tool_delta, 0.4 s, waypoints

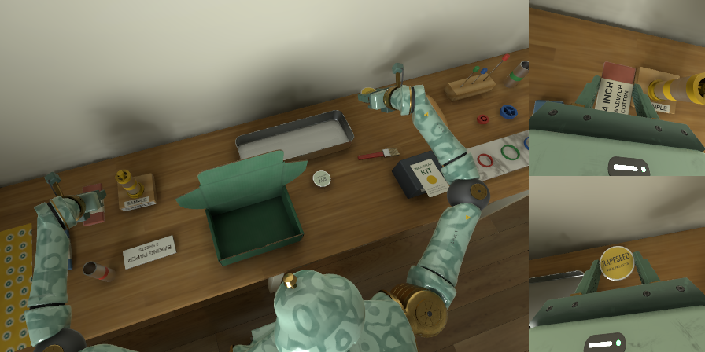R 359 844 712, -24 69 68, 94 -1 34, 58. L -504 873 352, -14 82 56, 97 -1 25, 57. Base. Camera 962, 0 90 43, 100 0 0

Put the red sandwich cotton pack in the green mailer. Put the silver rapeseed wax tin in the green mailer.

R504500495499500500499 L431597414489499515499 B500500500
